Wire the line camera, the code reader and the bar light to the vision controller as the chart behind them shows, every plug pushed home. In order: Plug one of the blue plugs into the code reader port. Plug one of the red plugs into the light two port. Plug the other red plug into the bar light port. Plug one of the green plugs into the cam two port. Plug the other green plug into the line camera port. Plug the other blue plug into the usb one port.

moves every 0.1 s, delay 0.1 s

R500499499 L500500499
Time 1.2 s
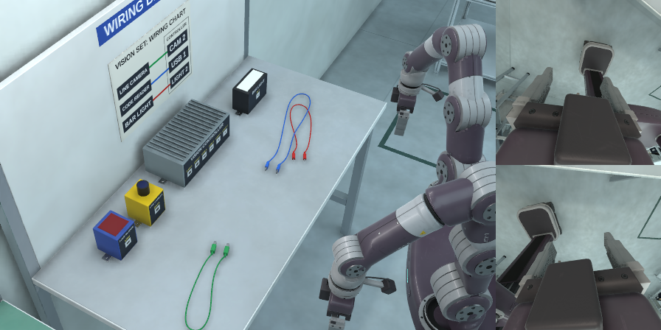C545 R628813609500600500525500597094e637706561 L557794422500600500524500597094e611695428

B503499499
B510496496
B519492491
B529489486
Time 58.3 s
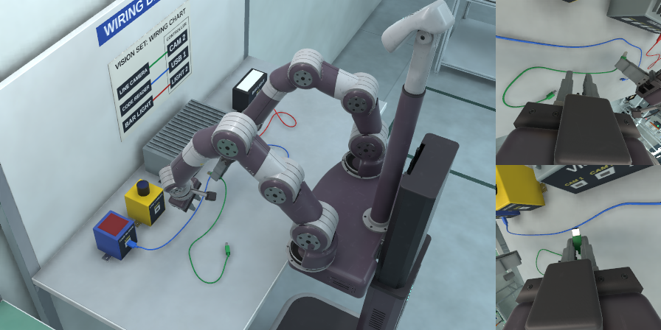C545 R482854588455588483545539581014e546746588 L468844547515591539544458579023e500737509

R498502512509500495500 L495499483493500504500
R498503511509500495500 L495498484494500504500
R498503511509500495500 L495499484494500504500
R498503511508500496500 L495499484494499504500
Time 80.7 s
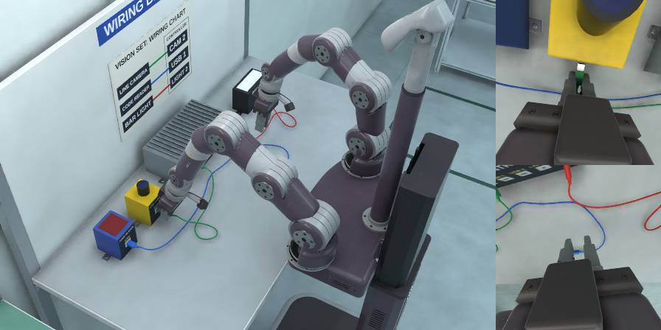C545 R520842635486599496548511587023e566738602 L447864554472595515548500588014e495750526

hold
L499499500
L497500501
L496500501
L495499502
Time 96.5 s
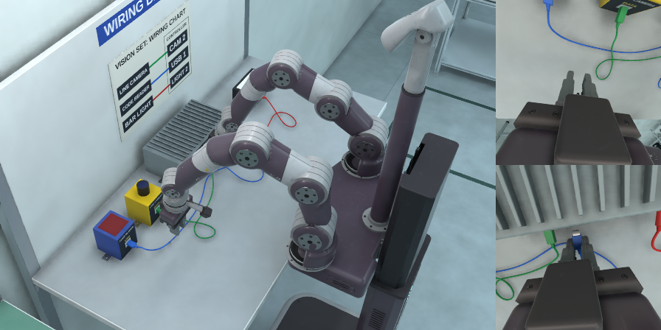C545 R480863615473595515549500587016e534751594 L459843524496599515549489587019e510738502

R496499503
R497499502
R497499501
R498499501
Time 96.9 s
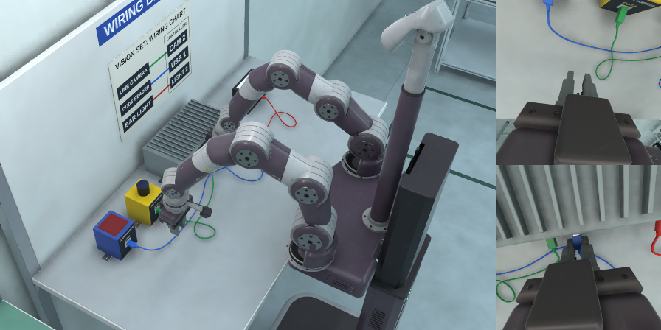C545 R478863617472595515549500587016e533752594 L459843524496599515549489587019e510738502

R497499502
R496499503
R495499503
R495499504
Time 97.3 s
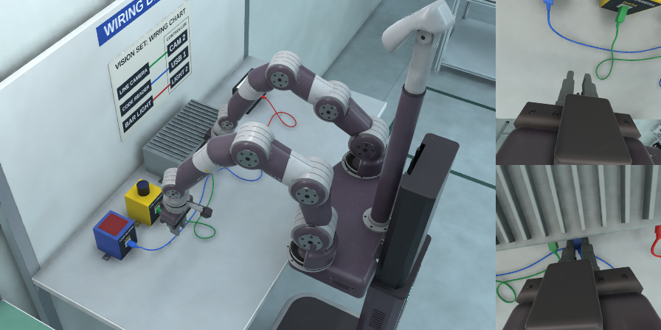C545 R477863617473595515549500587016e533753595 L459843523496599515549489587019e510738502

R495499504
hold
hold
R495499504
R494499505
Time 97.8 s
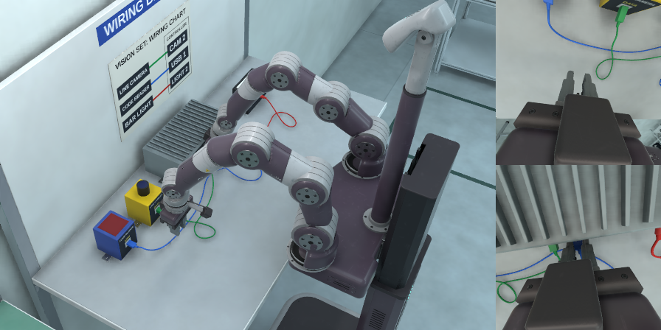C545 R477863617473595515549500587016e533753595 L459843523496599515549489587019e510738502

hold
R493500505
hold
R497499503
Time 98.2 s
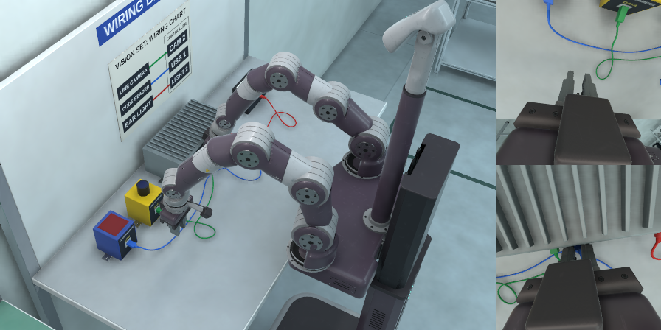C545 R476863618473595515549500587016e532754595 L459843523496599515549489587019e510738502

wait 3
R495499504
R493499505
hold
hold
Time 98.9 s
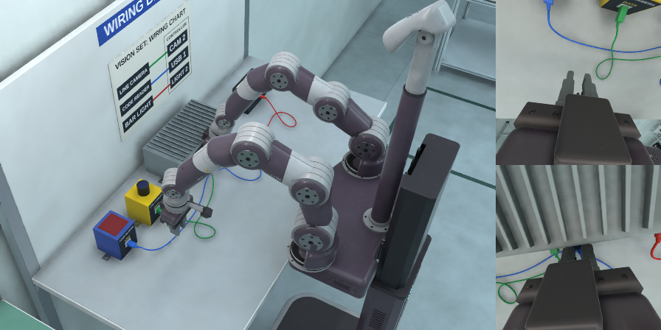C545 R476863618474595515549500587016e532754595 L459843523496599515549489587019e510738502

hold
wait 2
R496499503
R500500501
R502499500
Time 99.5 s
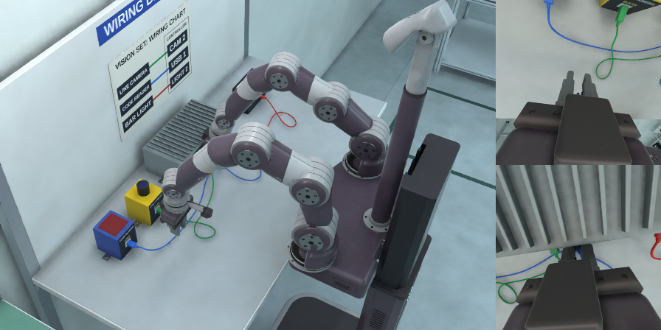C545 R476863618474595515549500587016e532754595 L459843523496599515549489587019e510738502

R503499500
hold
R503499499
hold
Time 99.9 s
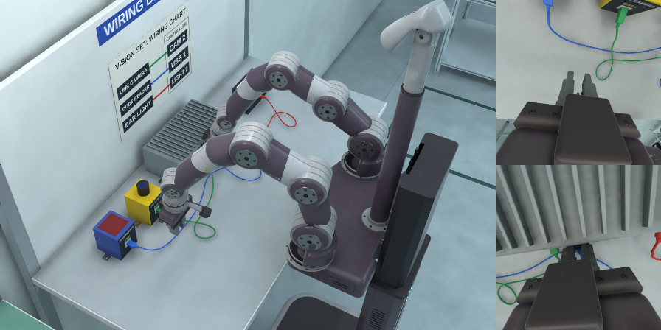C545 R476863618472595515549500587016e533753595 L459843524496599515549489587019e510738502

L502499500
hold
hold
R503499499500500500511
hold
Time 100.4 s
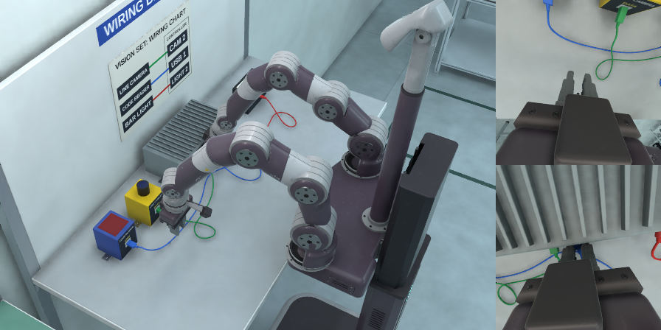C545 R476863618472595515549500587016e533753595 L459843524496599515549489587019e510738502

R503497499500500500533
R507486497
R512472494
R522465488
